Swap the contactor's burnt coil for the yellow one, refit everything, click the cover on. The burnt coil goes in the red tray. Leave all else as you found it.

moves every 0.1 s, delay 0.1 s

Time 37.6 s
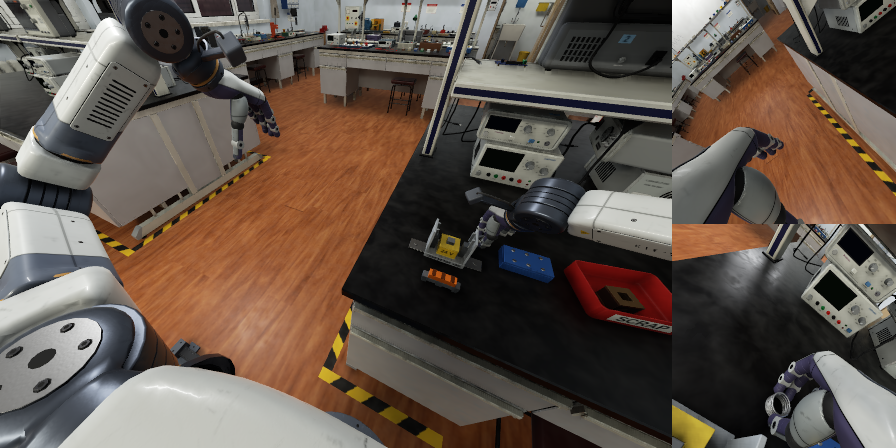C544 R595606347500600500545500590022t515529624i524566625m506566625r490540560l479540554e622531254 L458551368500600500456500410096t515512623i521394624m504394625r487393622l472396602e388553317

R499474500
R497468499
R493466498m500493497r500501498l500501498
R486467495
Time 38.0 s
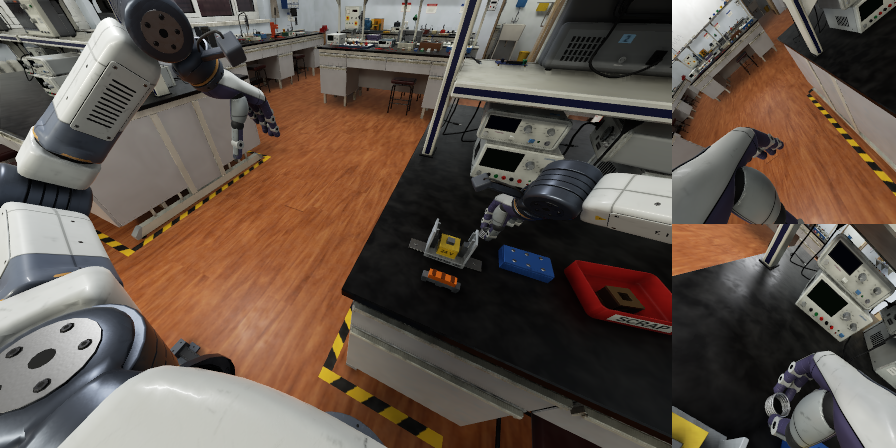C544 R594597347500600500544500590022t515529624i524566625m506566625r490541558l479541553e621527253 L458551368500600500456500410096t515512623i521394624m504394625r487393622l472396602e388553317

R477468492
R469470490r499502499e489478500
R463471488
R460474487
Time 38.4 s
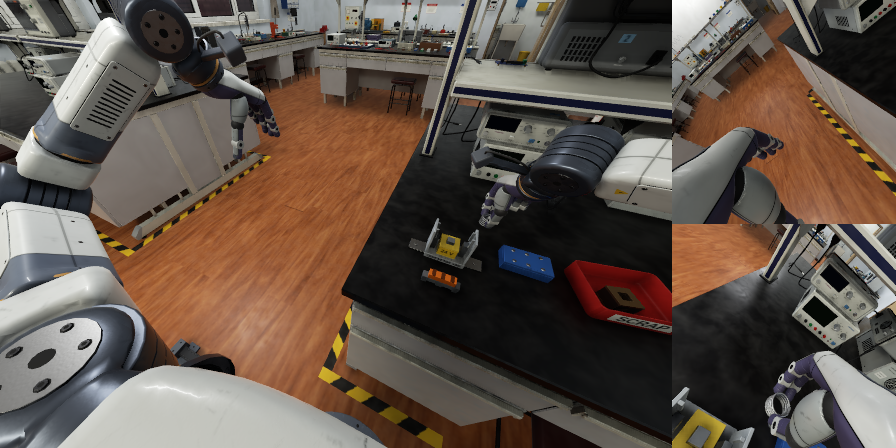C544 R584582343500600500544500590022t515529624i524566625m506566625r490542556l478541551e617517252 L458551368500600500456500410096t515512623i521394624m504394625r487393622l472396602e388553317

R462481487
R469496489499500500500
R478510492
R488522496
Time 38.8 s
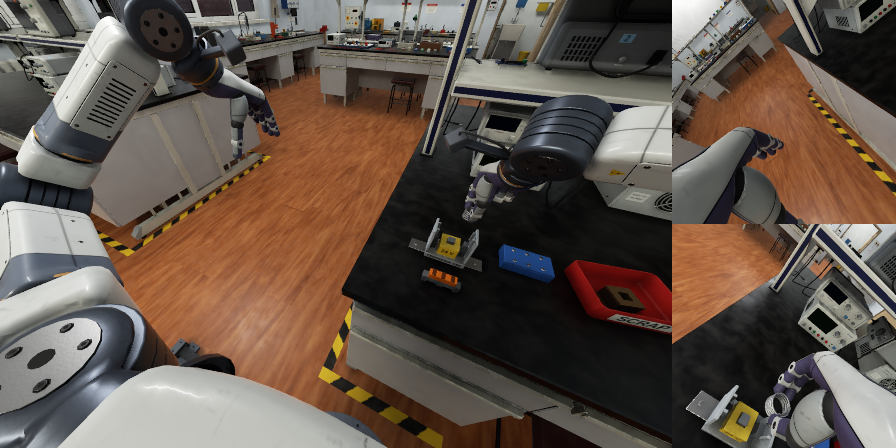C544 R570576339500600500545500590022t515529624i524566625m506566625r490543556l478542551e613513254 L458551368500600500456500410096t515512623i521394624m504394625r487393622l472396602e388553317

R496528499
R500527500
R501523500
R500513500t503516496i498492498
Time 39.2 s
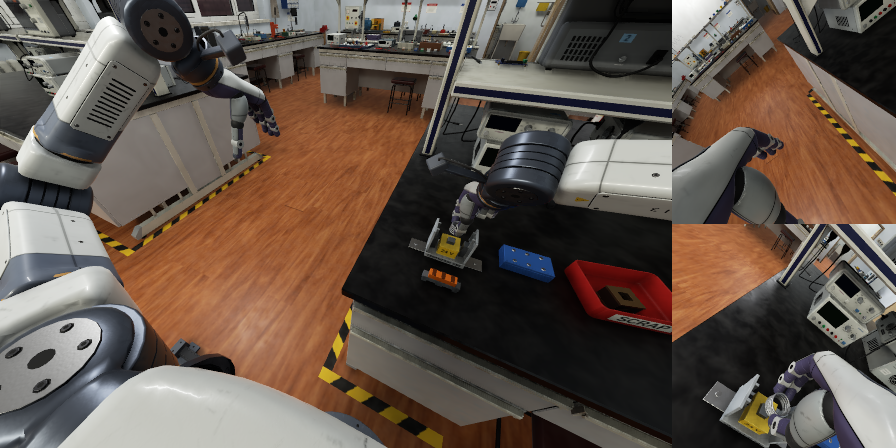C544 R567586337500600499545500590022t515529624i524566625m506566625r490543556l478542551e613516257 L458551368500600500456500410096t515512623i521394624m504394625r487393622l472396602e388553317

hold
hold
hold
R502502501500500502500
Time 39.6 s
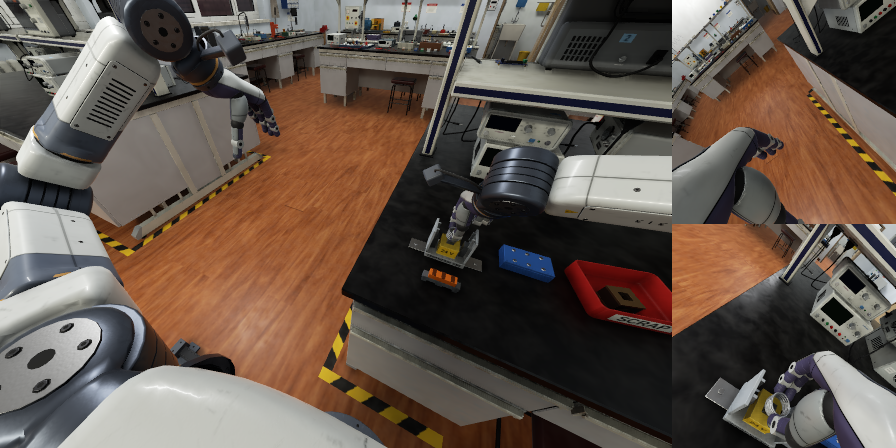C544 R567590337500600500545500590022t516529624i524567625m506566625r490543556l478542551e613518258 L458551368500600500456500410096t515512623i521394624m504394625r487393622l472396602e388553317

R503504501499500504500
R502506501499500504500
R501507501499500503500t501516495
R500509500e500502501
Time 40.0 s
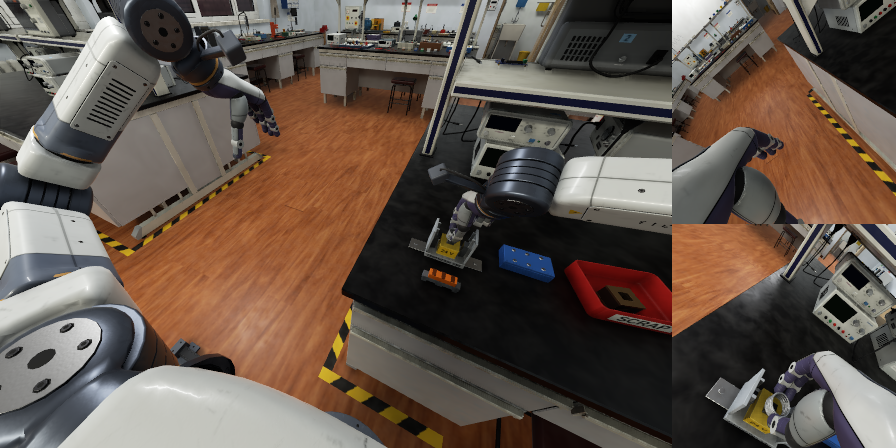C544 R568591338495600499544503590022t516529624i524567625m506566625r490543556l478542551e615520258 L458551368500600500456500410096t515512623i521394624m504394625r487393622l472396602e388553317

R500509500
hold
R500502500
hold
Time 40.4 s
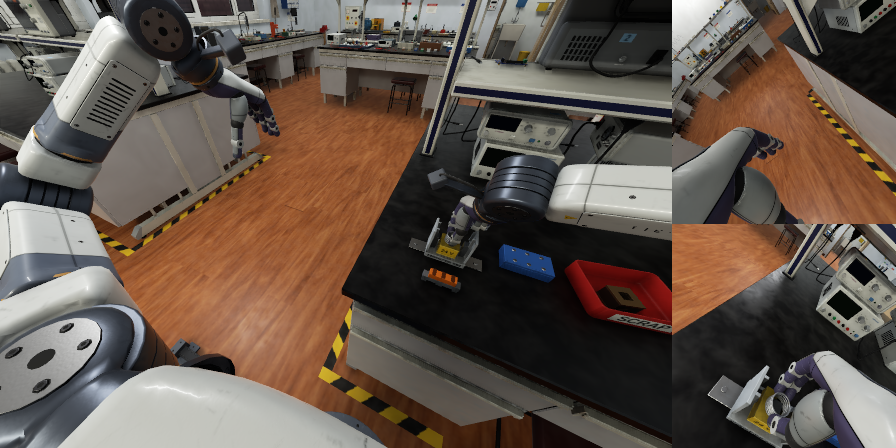C544 R568594338495600498544504589022t516529624i524566625m506566625r490543556l478542551e615520258 L458551368500600500456500410096t515512623i521394624m504394625r487393622l472396602e388553317

hold
R500502500t500508498i499496499m500497499
Rt500501500i500500501m500500501
Rt500498500i500502500m500502500
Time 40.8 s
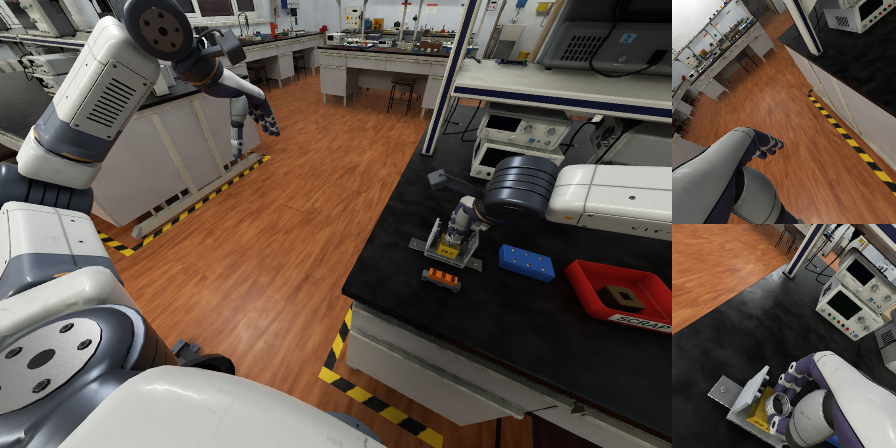C544 R568594338495600499544504589023t516529624i524567625m506566625r490543556l478542551e615520258 L458551368500600500456500410096t515512623i521394624m504394625r487393622l472396602e388553317

R500501500t500496500i500504500m500504500
R500500500t500491499i500508499m500509499r500499502l500499501
R500497500t500491500i500508500m500509500r501497503l501497503
R500488500t500495500i500504500m500504501r500498506l501498505
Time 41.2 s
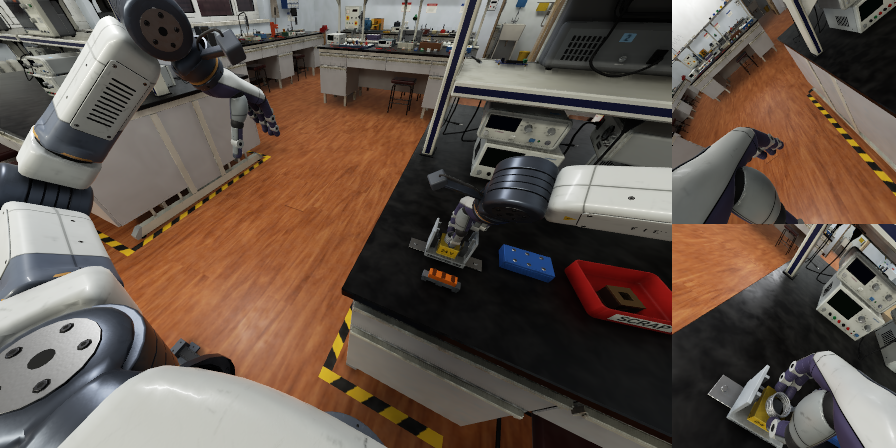C544 R568594338495600498544504589036t516522624i524573625m506573625r490542557l478541552e615520258 L458551368500600500456500410096t515512623i521394624m504394625r487393622l472396602e388553317

R500479499t499503500i500496500m500496501r500499509l501499508
R497474494m500496500l500500506
R494476487t500502500i500498500m500498500r500500504
R488491475501500498500t500506499i500498499m500498499l501500500
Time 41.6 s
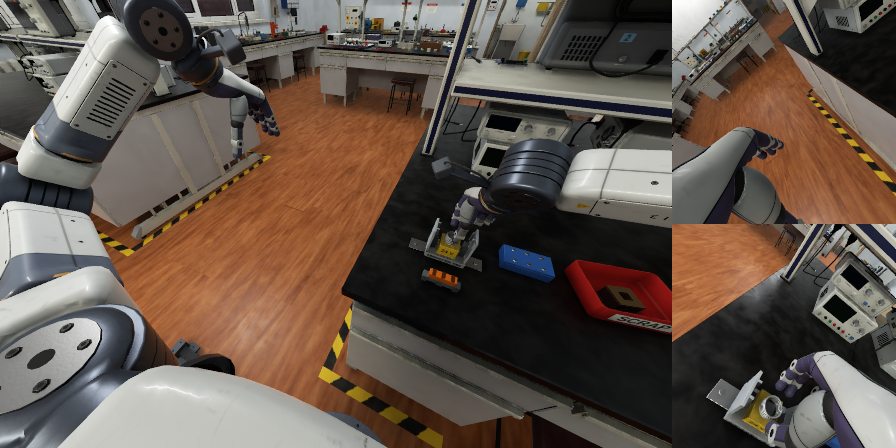C544 R567587337495600498545504589035t515522624i524572625m506572625r490540565l479539559e614517256 L458551368500600500456500410096t515512623i521394624m504394625r487393622l472396602e388553317

R483509466501500497500t500501500i500499500m500498500l501500500
R481521463501500496500t500505499i500497499m500497499r500500499l500500499e497495501
R483525467t501510498i499494499m500495499r500500497l500500498
R489524477500500498500t500502500i500499500m500499500r500499500l500501500
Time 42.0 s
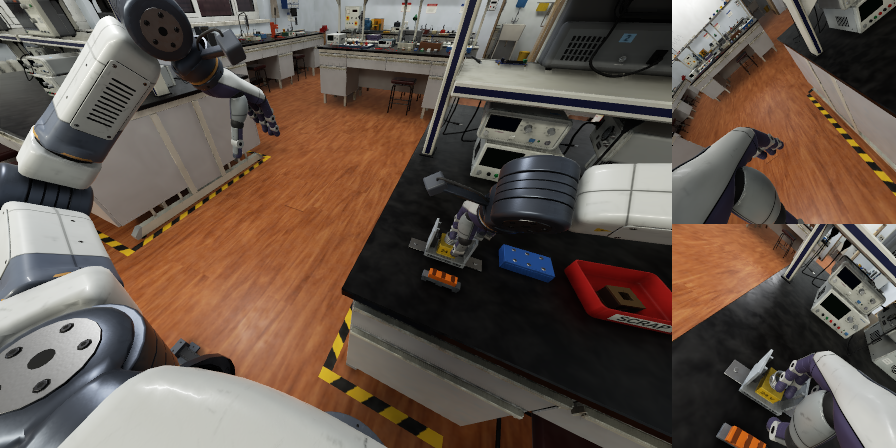C544 R561588325498600500545501589030t515525624i524570625m506570625r490540566l479539559e614514254 L458551368500600500456500410096t515512623i521394624m504394625r487393622l472396602e388553317

R494522487t500496501i500502501m500501501r500500501l500500501
R498513495
hold
hold
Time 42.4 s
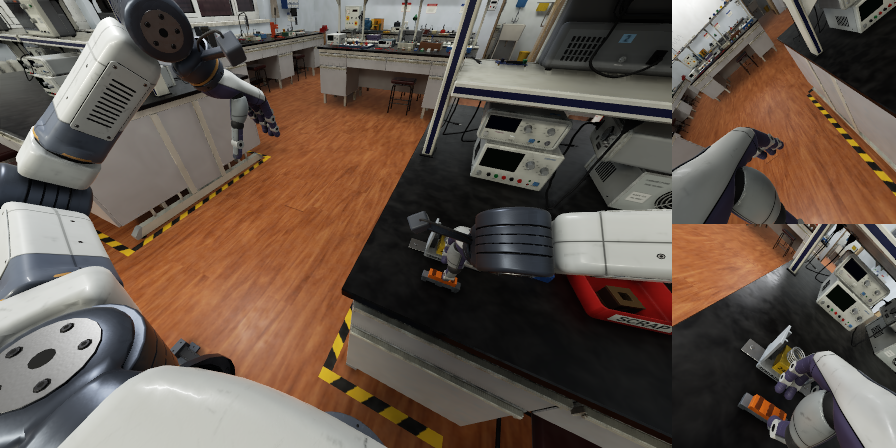C544 R558597318500600500545500589029t515525624i523569625m506569625r490540566l478539559e614517256 L458551368500600500456500410096t515512623i521394624m504394625r487393622l472396602e388553317

hold
R500507501
R500515501t500505500i500495500m500495500
R500518500
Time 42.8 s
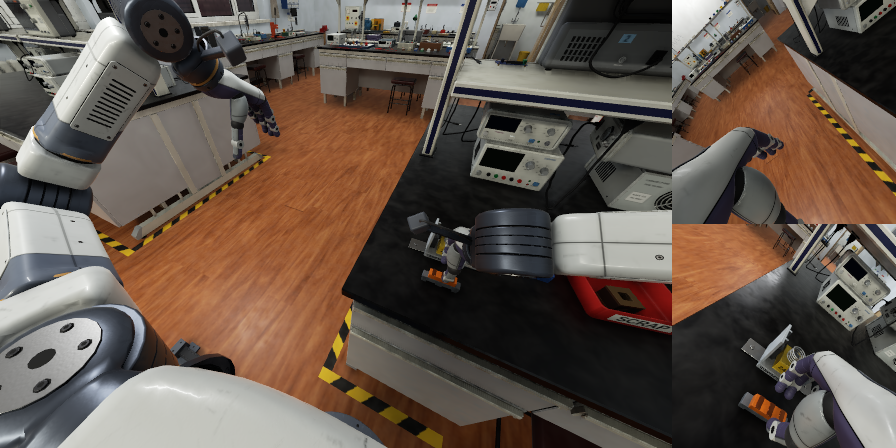C544 R558599318500600500545500589030t515524624i523570625m506570625r490540566l478539560e614518258 L458551368500600500456500410096t515512623i521394624m504394625r487393622l472396602e388553317

R500515499i500495500m500495500
R500510499t500504500i500495500m500495500
Rt500504500i500495500m500495500
R500501500i500495500m500495500
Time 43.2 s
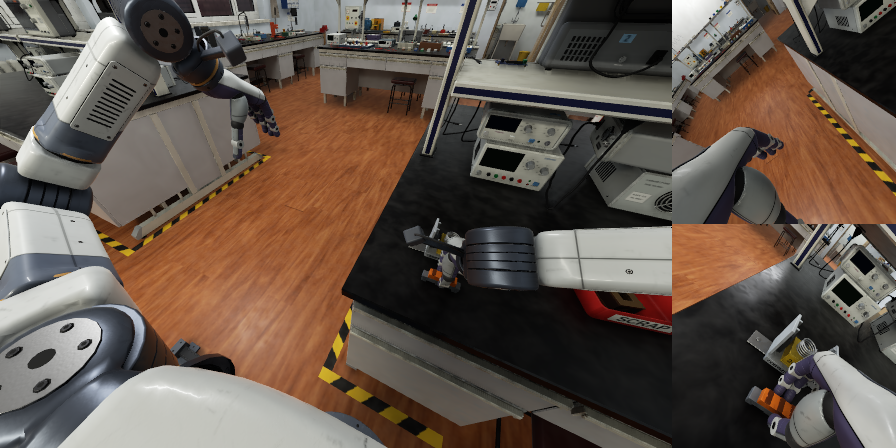C544 R558604318500600500545500589020t515529624i523564625m506564625r490540566l478539560e614521259 L458551368500600500456500410096t515512623i521394624m504394625r487393622l472396602e388553317

Rt500501500i500495500m500495500
Rt500504499i500497499m500497499
Rt501515496i499494498m500494497r500500498l501500498
R500500500t502525491i498491496m499491495r500500497
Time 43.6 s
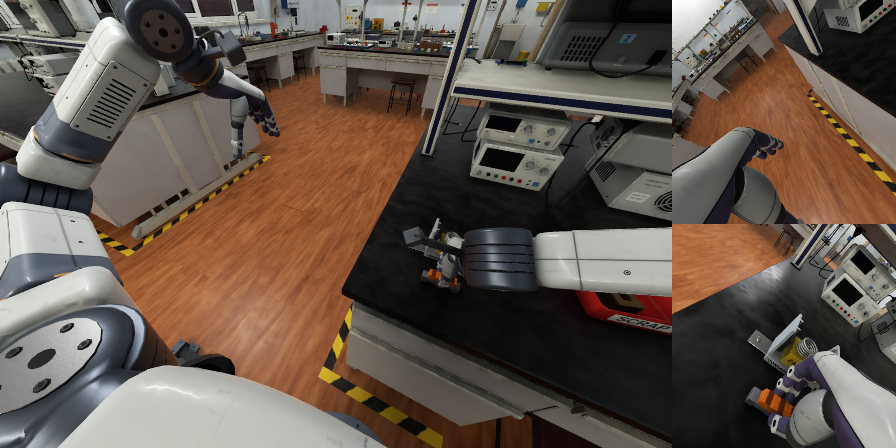C544 R558604318500600500545500589015t515530625i524560626m506560626r490540566l478539560e614521259 L458551368500600500456500410096t515512623i521394624m504394625r487393622l472396602e388553317

R500497501t503526490i498489496m499490495l501500497
R500491501t503526490i498487495m499488494r500500497
R500482500m500487494r500500497l501500497
R500474501e498483490
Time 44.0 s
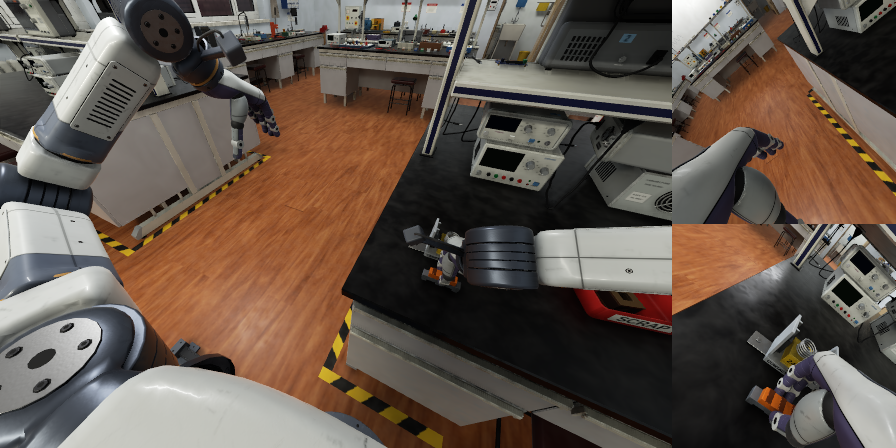C544 R558603318500600500545500589012t515533624i523560625m506560625r490540563l479539557e614520259 L458551368500600500456500410096t515512623i521394624m504394625r487393622l472396602e388553317

R503468506r500500497l500500498
R505465513499500499500l500500498
R509464521499500498500
R512463528498500497500r500501498l500501498
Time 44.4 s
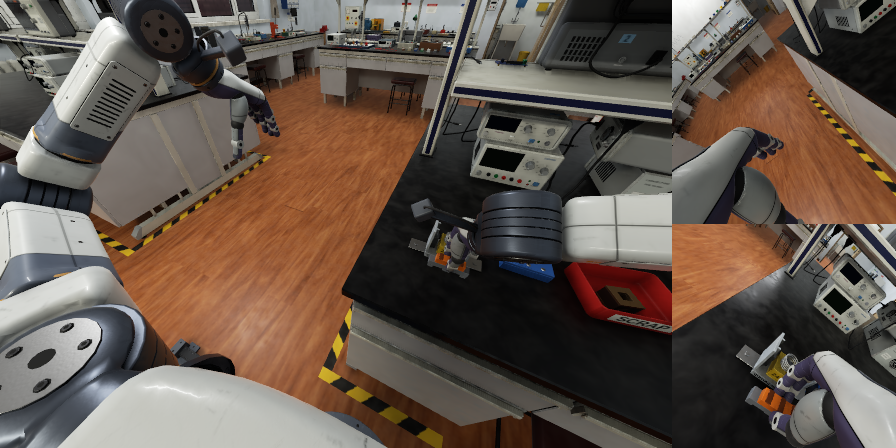C544 R560589321501600499545500589012t515533624i524560625m507560625r490540559l479539554e613512254 L458551368500600500456500410096t515512623i521394624m504394625r487393622l472396602e388553317

R514464532498500497500
R514468532498499497500
R512483527499499497500r499501499l500501499
R509499521
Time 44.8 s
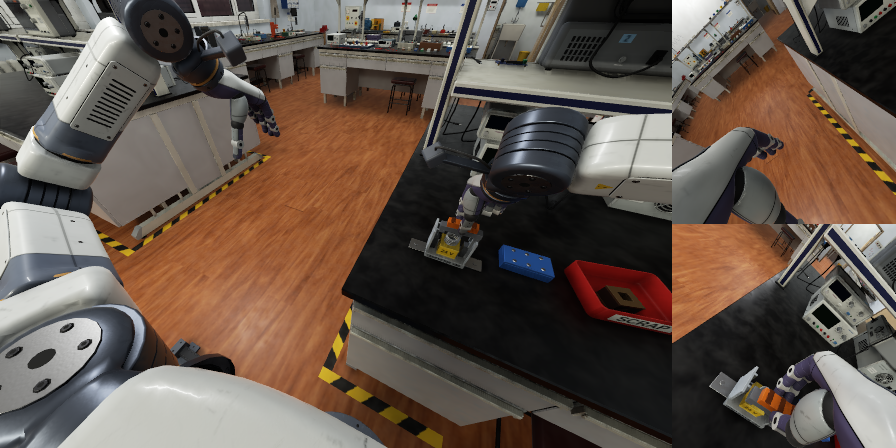C544 R565576333505600496544501590012t515533624i524560625m507560625r490541558l479540552e610510255 L458551368500600500456500410096t515512623i521394624m504394625r487393622l472396602e388553317

R505513512500500499500
R503518505500500499500r500501499l500501499e498505506
R501513501
hold
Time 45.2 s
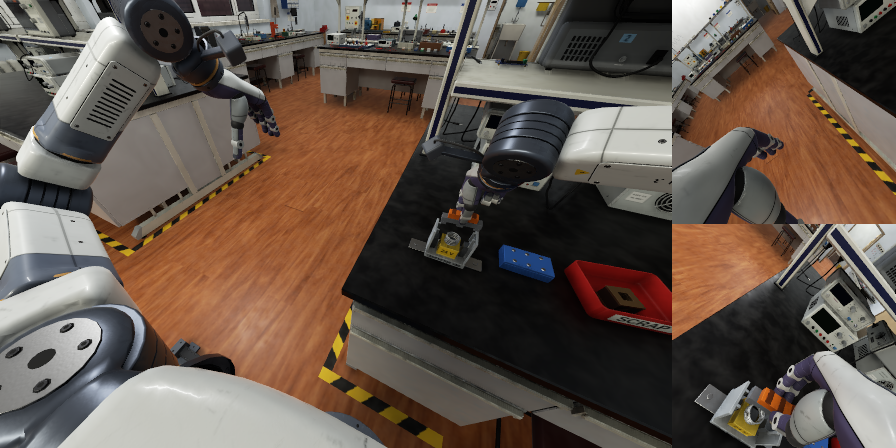C544 R568579338507600496544501590012t515533624i524560625m507560625r490542557l478541551e609512258 L458551368500600500456500410096t515512623i521394624m504394625r487393622l472396602e388553317

hold
hold
R500501499501500499500
R499503498501501498500
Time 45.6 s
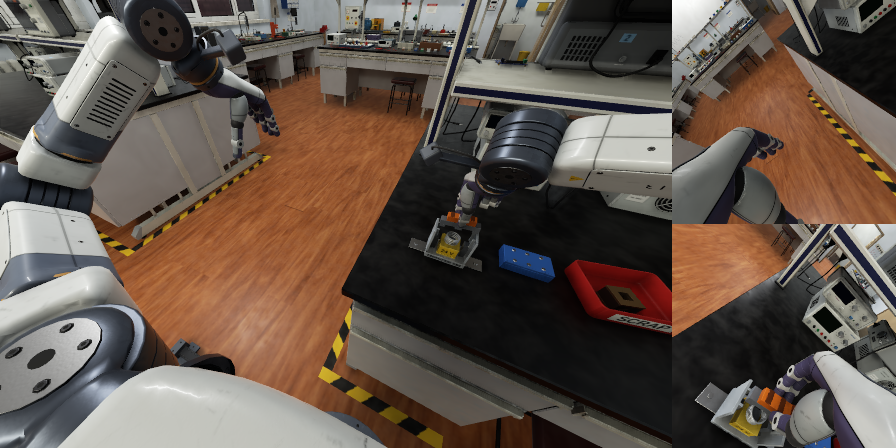C544 R568580338508600496544500590012t515533624i524560625m507560625r490542556l478542551e609512258 L458551368500600500455500410096t515512623i521394624m504394625r487393622l472396602e388553317

R499506498500501497500
R499509500499500497500
R499508501499500500500
R500504500501500503500
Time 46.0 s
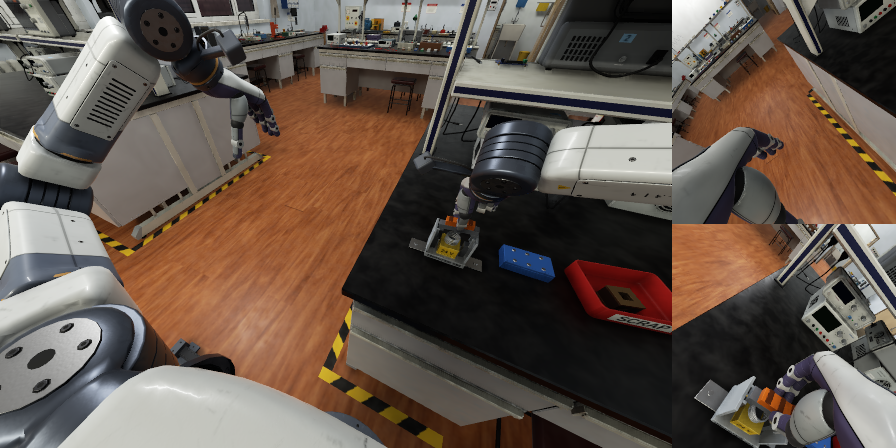C544 R567583338511599496544499590012t515533624i524560625m507560625r490542556l478542551e608512260 L458551368500600500456500410096t515512623i521394624m504394625r487393622l472396602e388553317

R501503499503500506500
R502506498504500508500
R503510498504500507500
R502512499502500504500
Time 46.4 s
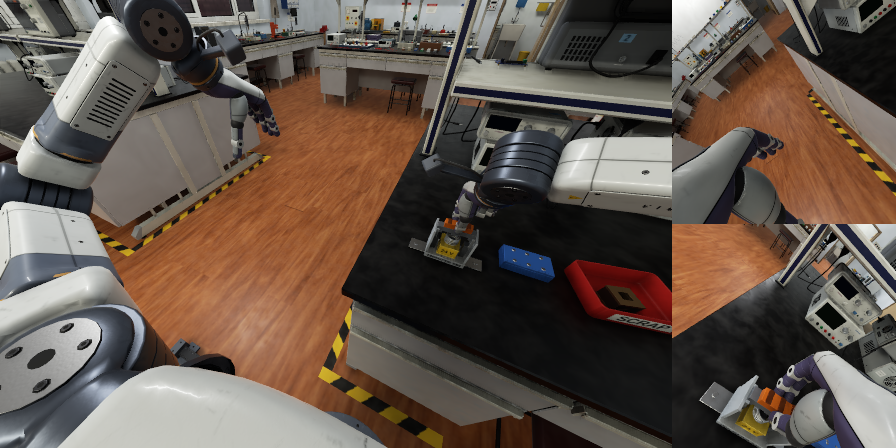C544 R568585338502600500545499589012t515533624i524560625m507560625r490542556l478542551e611514258 L458551368500600500456500410096t515512623i521394624m504394625r487393622l472396602e388553317

R500508500
hold
hold
hold
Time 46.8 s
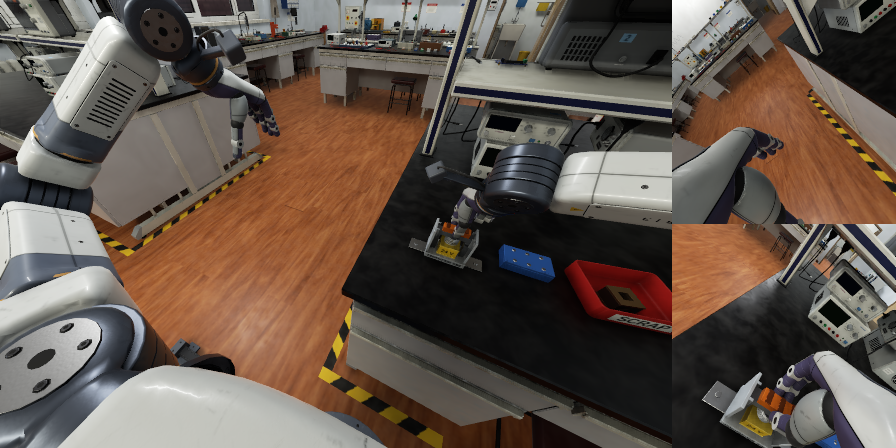C544 R568588338500600501545499589012t515533624i524560625m507560625r490542556l478542551e613517257 L458551368500600500456500410096t515512623i521394624m504394625r487393622l472396602e388553317

R501501500t502519493i498490497m499490496r500501500
Rt501507498i499497499m500497499
Rt500499500i500501500m500501500r500499500
R500500500t500497500i500503500m500503500r500499500
Rt500495500i500505500m500505500
R500497500t500499500i500502500m500503500r500499502l500499501
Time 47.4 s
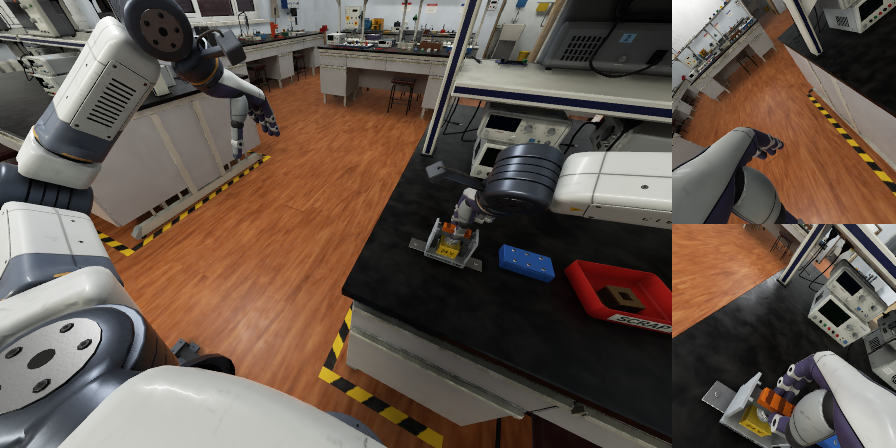C544 R568588338500600501545499589017t516530624i524562626m507562625r490542556l478542551e613517257 L458551368500600500456500410096t515512623i521394624m504394625r487393622l472396602e388553317

R503488499t500493500i500508500m500508500
R508480498t500483500i500518500m500518500r500499506l501498505
R522485496t500476500i500525500m500524500l501499504
R537495494l501498504e518503476
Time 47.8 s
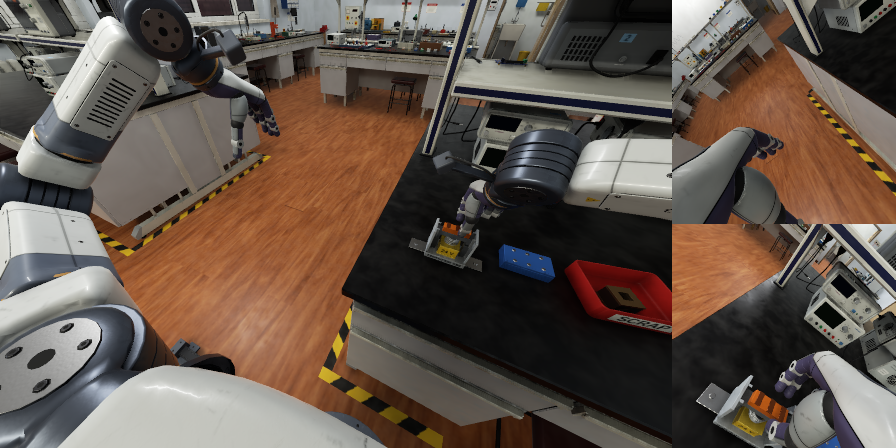C544 R570583337500600501545499589042t516518625i524575626m507576626r490540560l478540554e614515255 L458551368500600500456500410096t515512623i521394624m504394625r487393622l472396602e388553317

R549507492r500500502l500499504e523509471
R553513491m499503500r500500502l500500504e524514470
R553517490r500500502e522517470
R552517491499499500500r500500502
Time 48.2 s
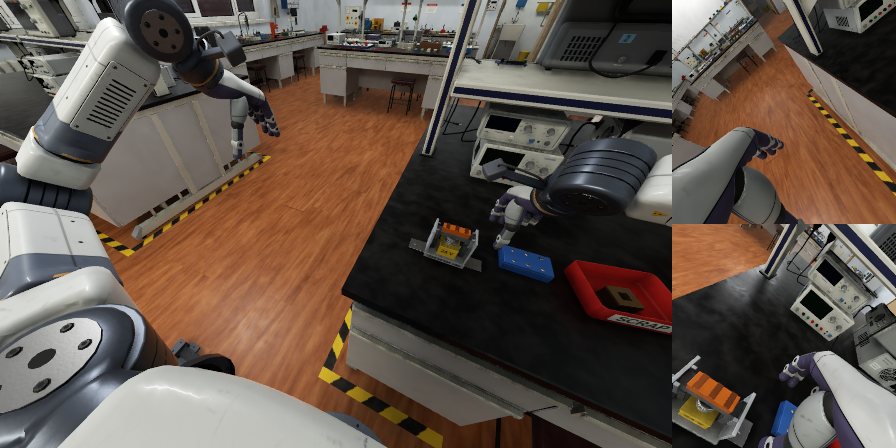C544 R590586334500600501545499589071t515504624i524590626m507589626r490540564l478539559e622519244 L458551368500600500456500410096t515512623i521394624m504394625r487393622l472396602e388553317

R547519492r500500502
R542521493
R529522495
R516520497
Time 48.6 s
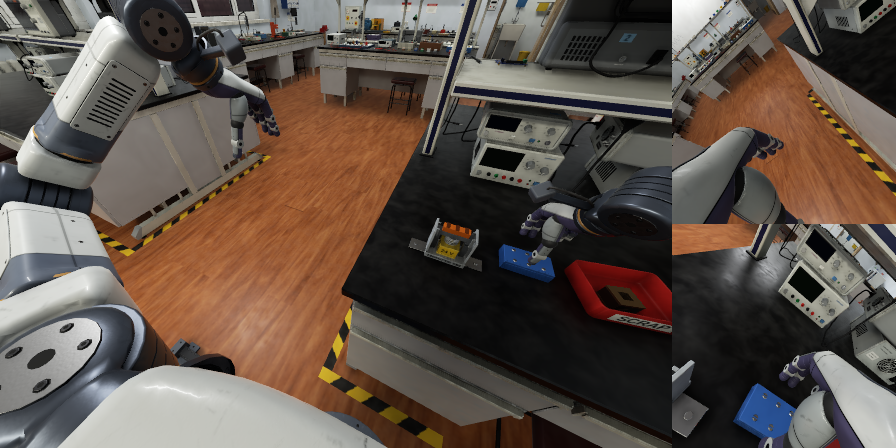C544 R609594331500600500544500590071t515504624i524590626m506590626r490540566l478539559e629526234 L458551368500600500456500410096t515512623i521394624m504394625r487393622l472396602e388553317

R507513499
R502505500
hold
hold
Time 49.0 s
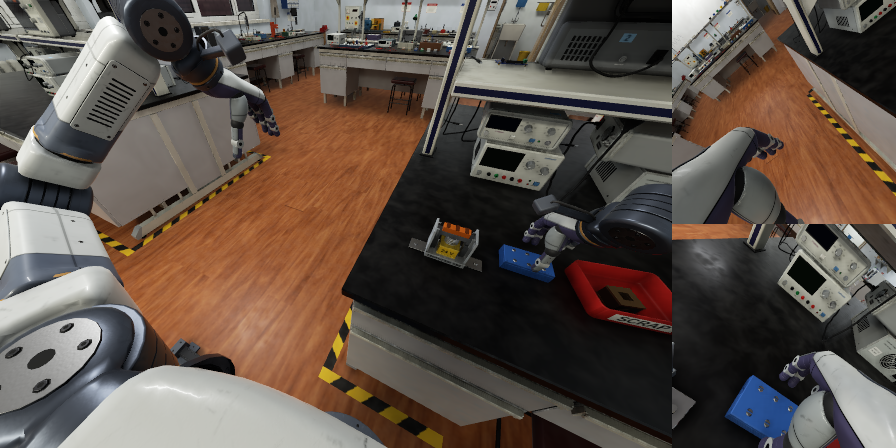C544 R612599330500600500544500590071t515504624i524590626m506590626r490540566l478539559e631530232 L458551368500600500456500410096t515512623i521394624m504394625r487393622l472396602e388553317

R500508500
R500516500t500507500i500495500m500494500
R500520499t500513500i500489500m500488500
R500517499i500489500m500488500e500504504
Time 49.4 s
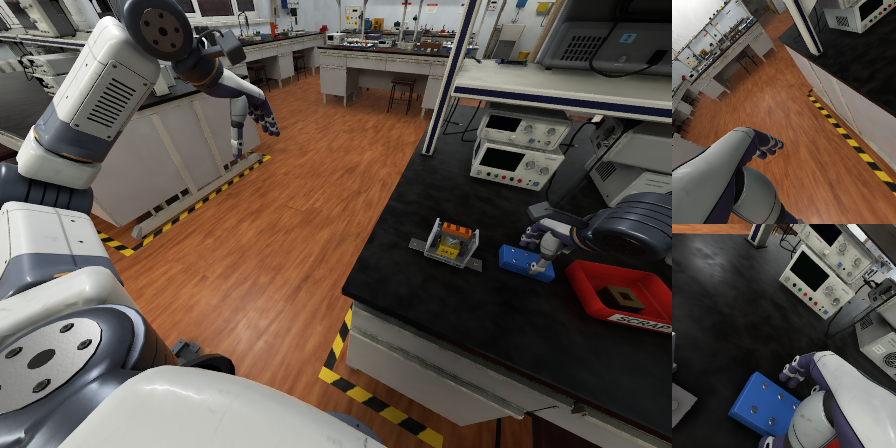C544 R612604330500600500544500590060t515509624i524585626m506584626r490540566l478539559e631532233 L458551368500600500456500410096t515512623i521394624m504394625r487393622l472396602e388553317

R500512499t500511500i500489500m500489500
Rt500504500i500500499m500498499
R500505499t500513499i499497499m500495498r500500498l501500498
Rt501522497i499492499m500491497r500500497
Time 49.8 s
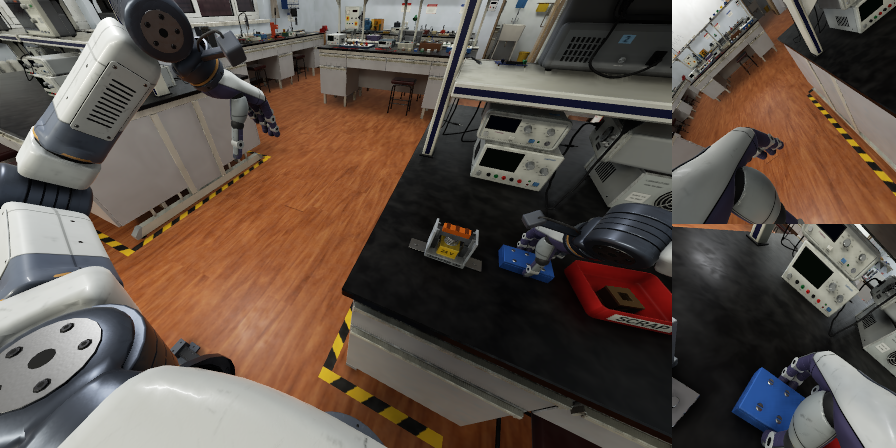C544 R612606330500600500544500590054t515512624i524581625m506581625r490540566l479539559e631532234 L458551368500600500456500410096t515512623i521394624m504394625r487393622l472396602e388553317

Rt502523496i499490499m500489497l501500497
Rt502524496i499488499m500487498r500500497
R501503500r500500497l500500498
R501499500l500500498
R501493500r500500497l500500498
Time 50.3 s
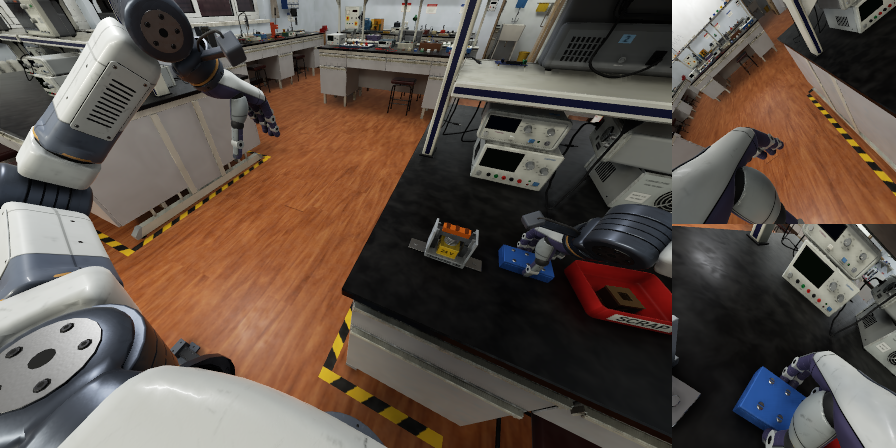C544 R612606330500600500544500590052t515513624i523581625m506580625r490540561l479540556e631532234 L458551368500600500456500410096t515512623i521394624m504394625r487393622l472396602e388553317

R500481500
R499470500r500501497l500501498
R493465501
R485464503
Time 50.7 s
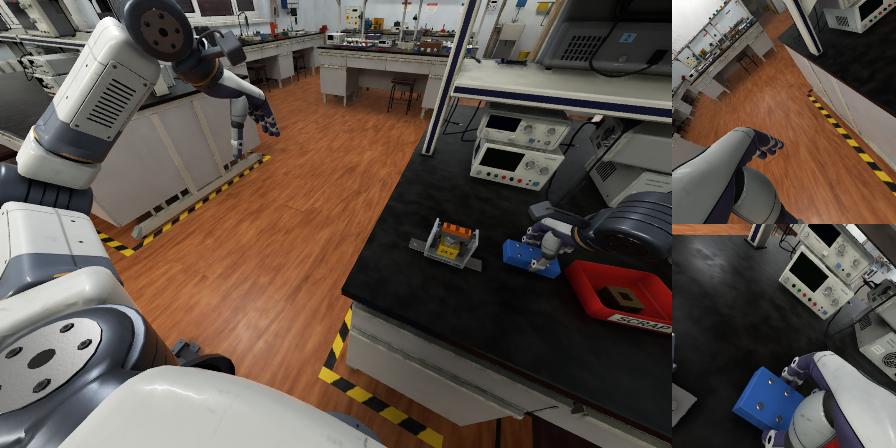C544 R612600330500600500544500590052t515513624i523581625m506580625r490540559l479540554e631530232 L458551368500600500456500410096t515512623i521394624m504394625r487393622l472396602e388553317

R473465506r499501498l500501498e490479509
R464468507e487477514
R457471508e484478520
R453473508r500502499e481479523
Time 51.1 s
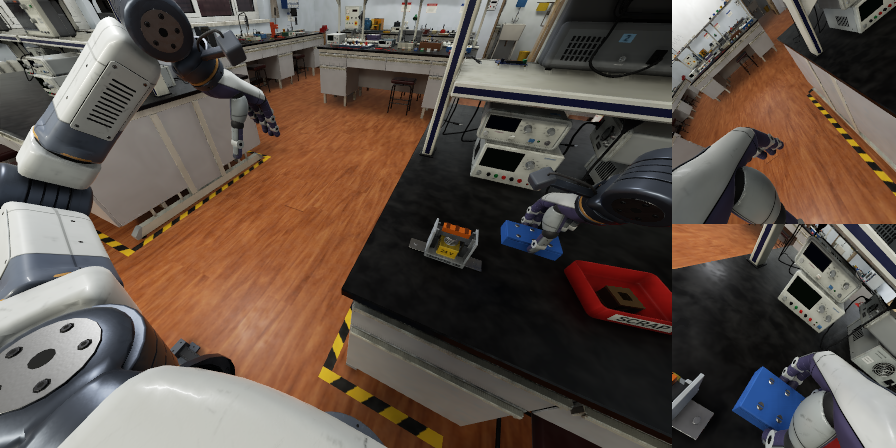C544 R602585332500600500544500590052t515513624i523581625m506580625r490542556l478541552e627522235 L458551368500600500456500410096t515512623i521394624m504394625r487393622l472396602e388553317

R451474509
R451476509
R453481509
R457490508
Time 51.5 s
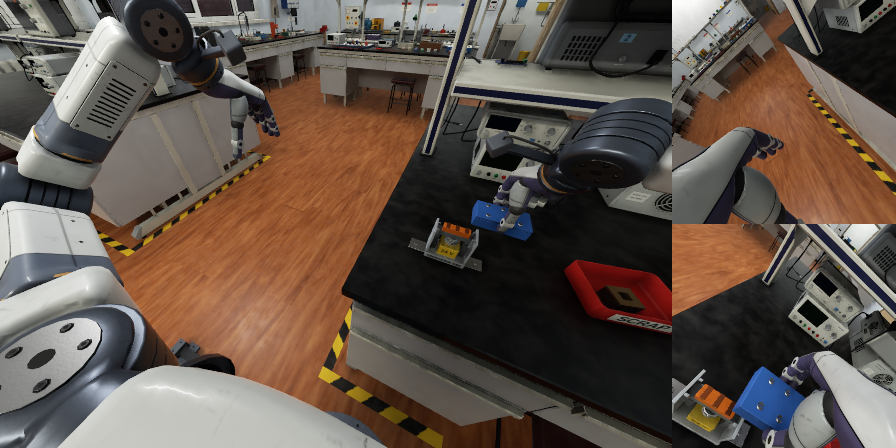C544 R582574335500600500544500590052t516513624i523581625m506580625r490543556l478541551e619513245 L458551368500600500456500410096t515512623i521394624m504394625r487393622l472396602e388553317

R468505506
R481519504
R491526502e495505511
R497524500
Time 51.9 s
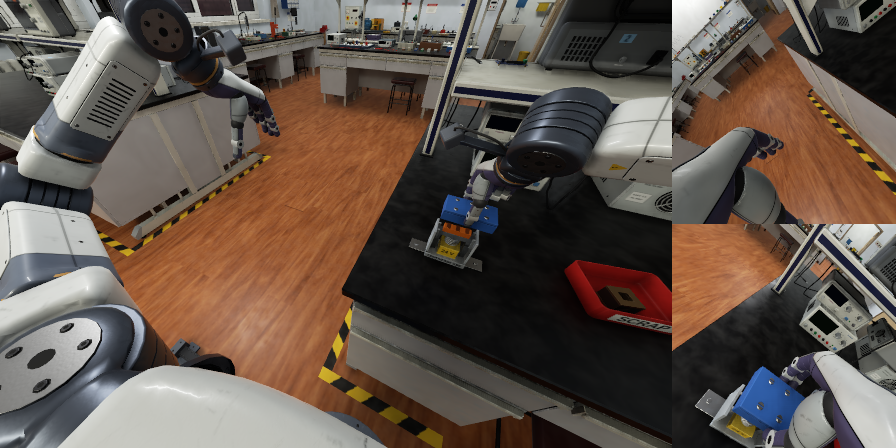C544 R567577338500600500544500590052t516513624i523581625m506580625r490543556l478541551e612512255 L458551368500600500456500410096t515512623i521394624m504394625r487393622l472396602e388553317

R500514499
hold
hold
R500500500
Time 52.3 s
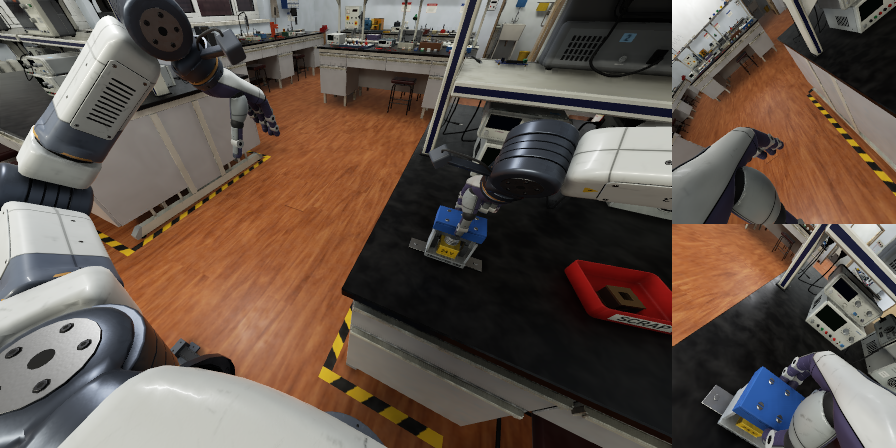C544 R567582338500600500544500590052t516513624i523581625m506580625r490543556l478541551e612513256 L458551368500600500456500410096t515512623i521394624m504394625r487393622l472396602e388553317

hold
R500501501498500499500
R500501502497500498500
R499502503496500498500
R499502503496500499500
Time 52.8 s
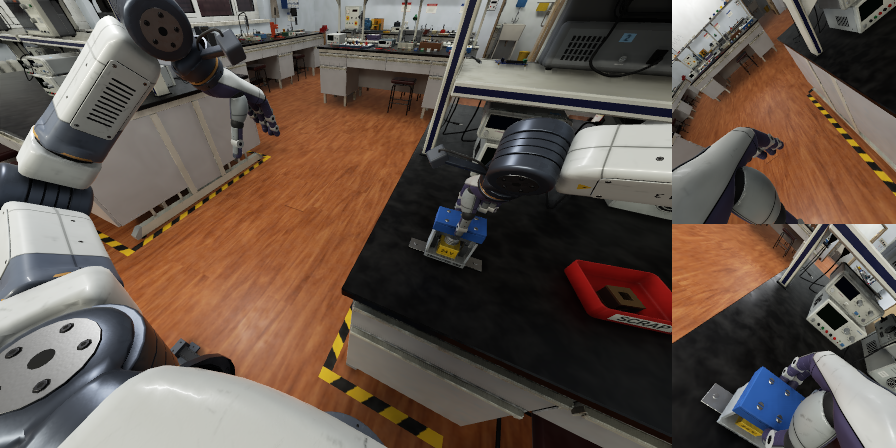C544 R567582338501600497544502590052t516513624i523581625m506580625r490543556l478541551e611513257 L458551368500600500456500410096t515512623i521394624m504394625r487393622l472396602e388553317

R500503501
R501502500
R500502500
R500502500
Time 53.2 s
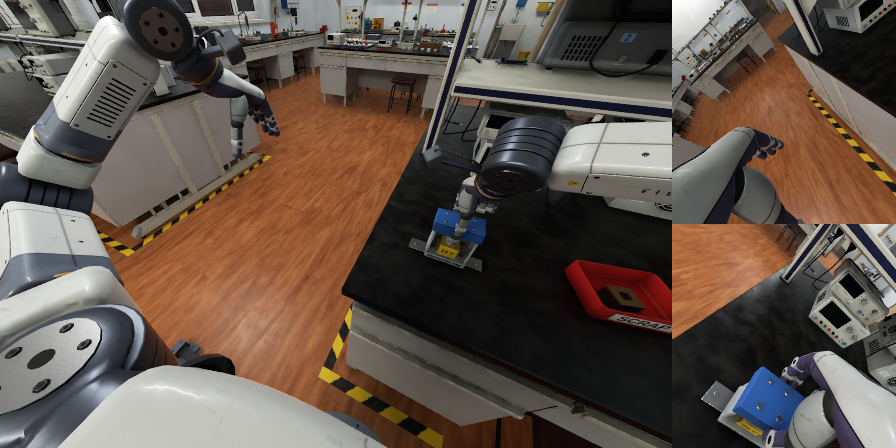C544 R567583339502600494544504590052t516513624i523581625m506580625r490543556l478541551e610513259 L458551368500600500456500410096t515512623i521394624m504394625r487393622l472396602e388553317

R500502499
R501501497
R501500497501500500500
R501501498503500500500
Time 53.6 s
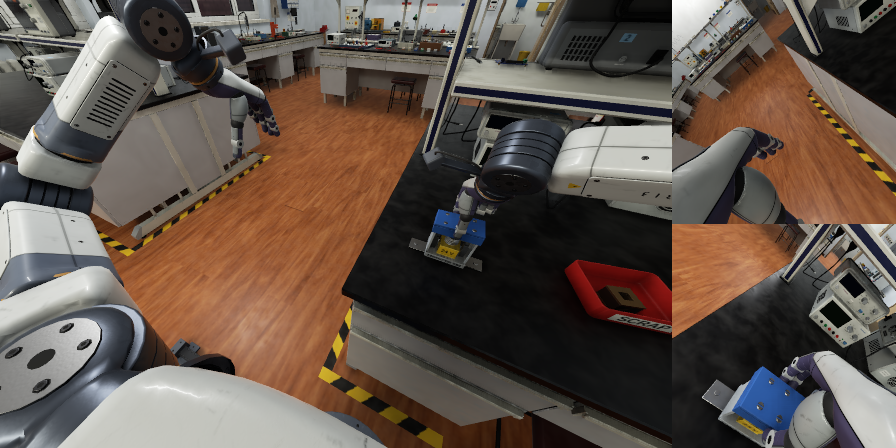C544 R567584338502600494544504590052t515513624i523581625m506580625r490543556l478541551e610513258 L458551368500600500456500410096t515512623i521394624m504394625r487393622l472396602e388553317

R500502499504500500500
R499502499504500500500
hold
hold
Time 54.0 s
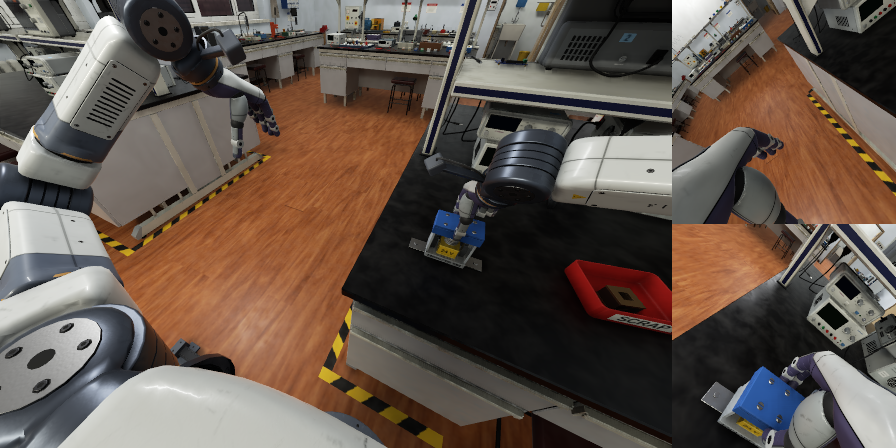C544 R567585338502600500544500590052t516513624i523581625m506580625r490543556l478541551e611514257 L458551368500600500456500410096t515512623i521394624m504394625r487393622l472396602e388553317

R500500500
hold
Rt501529493i500486498m499485496
Rt503544486i499478496m499477493r500500501
R499500500t504549482i498475495m499474492
R499501500t505550481i498473495m499472491
R500502500i498473494r500500499
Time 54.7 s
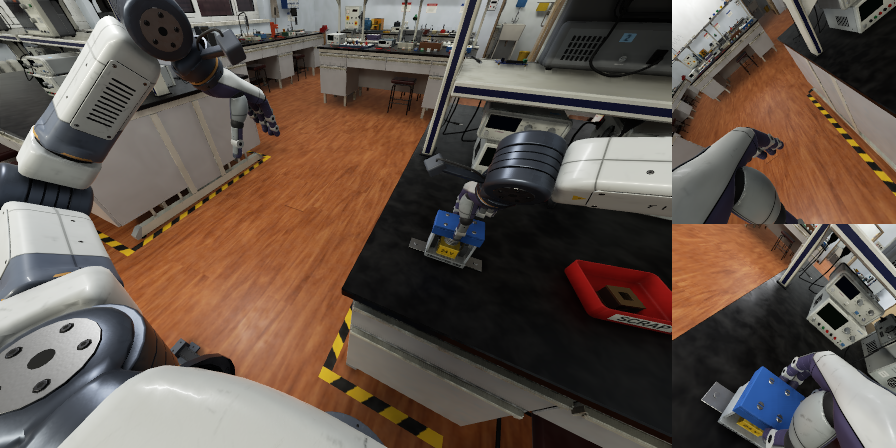C544 R567585338502600499544500590051t515514624i524580625m506580625r490543556l478541551e611514257 L458551368500600500456500410096t515512623i521394624m504394625r487393622l472396602e388553317

R500504500t505550480
R500507500
R500510500
R500513500
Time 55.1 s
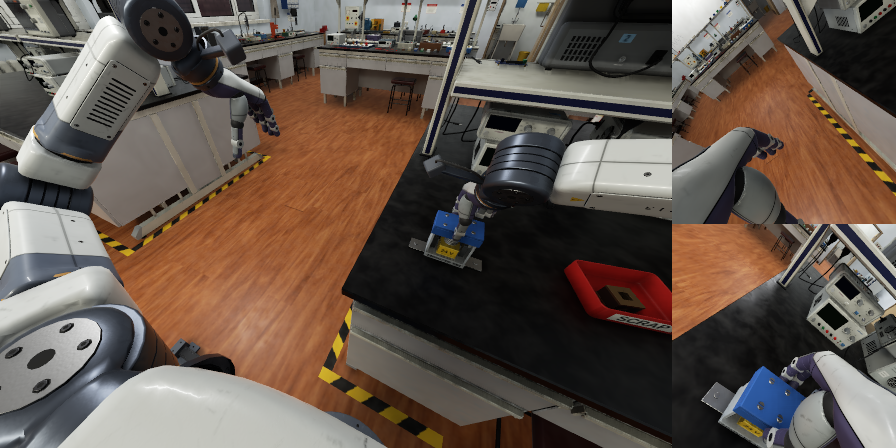C544 R567585338502600500544499590051t515514624i524580625m505580625r490543556l478541551e611514258 L458551368500600500456500410096t515512623i521394624m504394625r487393622l472396602e388553318

R500515500
R500516500
R500516500
R500516500
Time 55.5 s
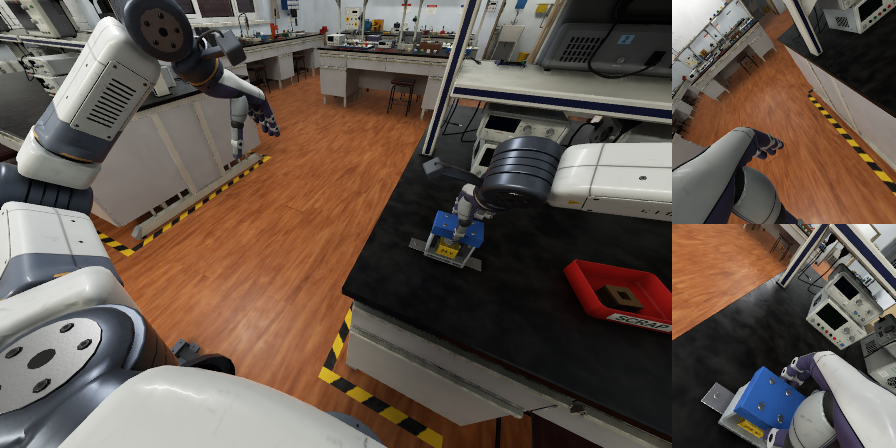C544 R568586339502600501544498590051t514514624i524580625m505580625r490543556l478541551e612515259 L458551368500600500456500410096t515512623i521394624m504394625r487393622l472396602e388553318

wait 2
R500510500
R500505500
R500501500
R499499500
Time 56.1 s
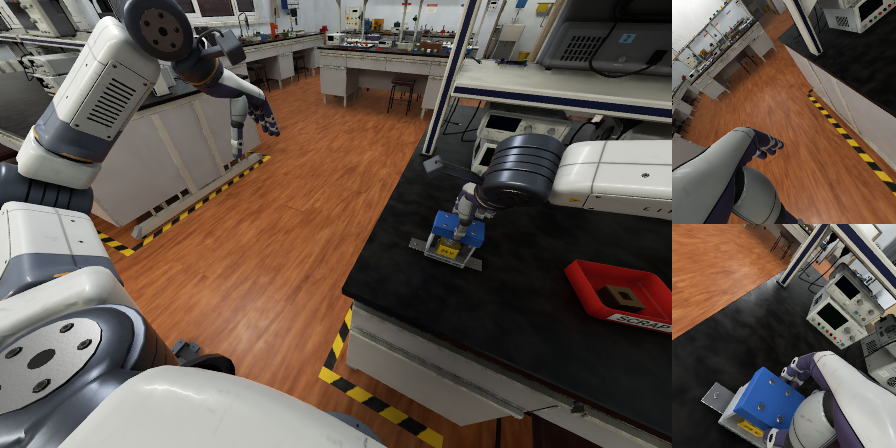C544 R567585338502600500544499590051t515514624i524580625m505580625r490543556l478541551e611514258 L458551368500600500456500410096t515512623i521394624m504394625r487393622l472396602e388553317

R499498500
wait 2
R499499500t502528494i499486498m500486496
R499500500t500501500i500499500m500499500
R500501500t500498500i500502500m500502500
Rt500496500i500504500m500504500
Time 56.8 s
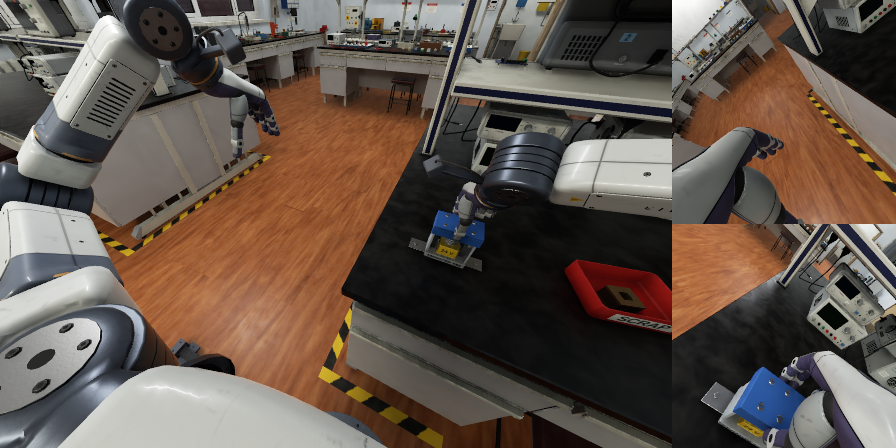C544 R567585338502600500544499590054t515512624i524581625m505581626r490543556l478541551e611514258 L458551368500600500456500410096t515512623i521394624m504394625r487393622l472396602e388553317

Rt500489499i500510500m500510500r500499502l500499501
R500498499t500488500i500513500m500513500r500497503l501497503
R500488499t500494500i500506500m501506500r500499505l500498505
R500477499t500496500i500504500m501504500r500499503
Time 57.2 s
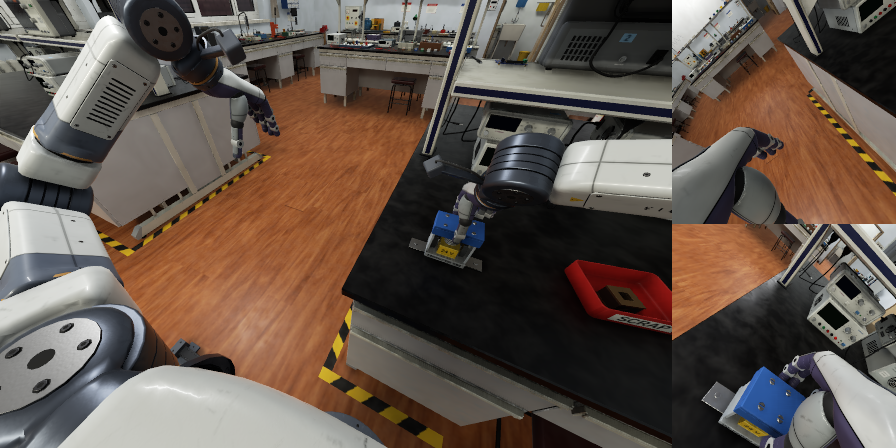C544 R567585338502600499544500590076t515501624i524592625m505592626r490541558l479539553e611513257 L458551368500600500456500410096t515512623i521394624m504394625r487393622l472396602e388553317

R501470495t500497500i500502500m501503500r500501505l500500502e500485487
R504467488t500497500m500503500r500499505l500501503e503484481
R508468477r500499505e509486473
R511472468e514490467
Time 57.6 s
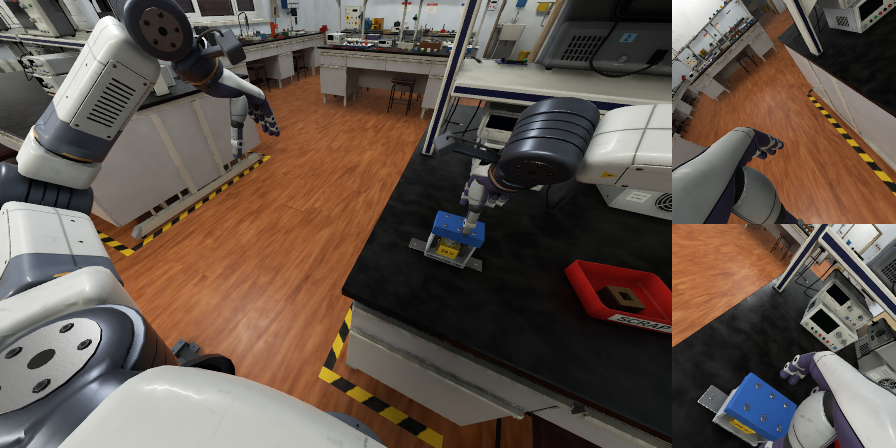C544 R568574336502600500544499590082t515498624i524595625m506595626r490541563l478539556e612509252 L458551368500600500456500410096t515512623i521394624m504394625r487393622l472396602e388553317

R511479469l501500501e514493468
R508486477l501499502e510496476
R504494488l501500501e505498487
Rl500500501
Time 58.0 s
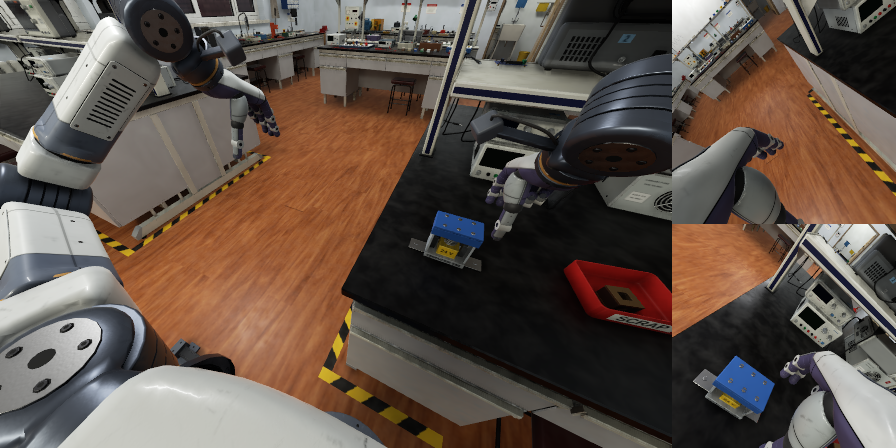C544 R572564323502600500544499590082t514498624i524595625m506595626r490540566l479539559e617506240 L458551368500600500456500410096t515512623i521394624m504394625r487393622l472396602e388553317

R500500500500500500500
R500500501
hold
hold
